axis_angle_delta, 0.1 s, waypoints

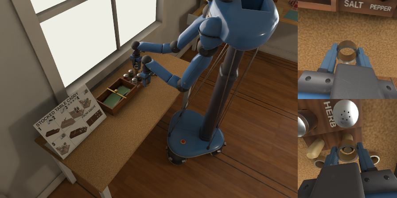R 606 -144 848, 0 0 -100, 94 -34 0, 45. L 463 66 882, 0 0 -100, -42 -91 0, 45. Base. Camera 164 1269 2050, 15 -66 -74, -97 -24 1

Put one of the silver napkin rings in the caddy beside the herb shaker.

right position: 0.0 0.0 -1.0; rotation: 0.25 0.00 -0.97 0.5; gripper: 3.5
left position: 0.0 0.0 0.0; rotation: 0.17 -0.69 -0.71 0.7; gripper: 3.5
base: 0.0 0.0 0.0
